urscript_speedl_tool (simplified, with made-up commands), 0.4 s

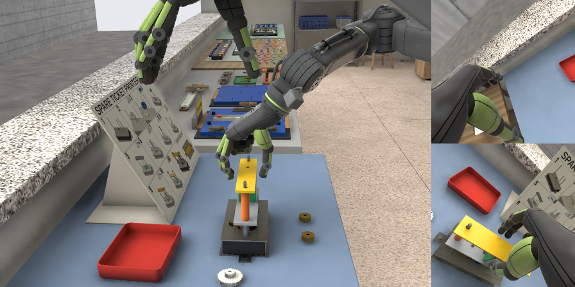R 49 374 897, 0 100 0, -99 0 11, 49, tips 15 15 124, 23 78 126, 6 79 126, -10 40 66, -22 39 60. L -19 104 554, 0 100 0, 100 0 -5, 96, tips 15 12 123, 21 -106 124, 4 -106 125, -13 -107 122, -28 -104 102. Base. Camera 513, -1 33 94, 100 3 0

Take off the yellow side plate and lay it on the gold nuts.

right: speedl(in_tool([0.000, 0.000, 0.000, 0.00, 0.00, 0.00]), a=5)
right: rq_move(154)
right: set_thumb([0.000, 0.012, 0.000])
right: set_index([0.000, -0.016, -0.003])
right: set_middle([0.000, -0.017, -0.002])
right: set_ring([0.000, 0.000, 0.000])
right: set_little([0.000, 0.000, 0.000])
left: speedl(in_tool([0.000, 0.000, 0.000, 0.00, 0.00, 0.00]), a=5)
left: rq_move(0)
left: set_thumb([0.000, 0.000, 0.000])
left: set_index([0.000, 0.000, 0.000])
left: set_middle([0.000, 0.000, 0.000])
left: set_ring([0.000, 0.000, 0.000])
left: set_little([0.000, 0.000, 0.000])
set_base([0.000, 0.000, 0.000])
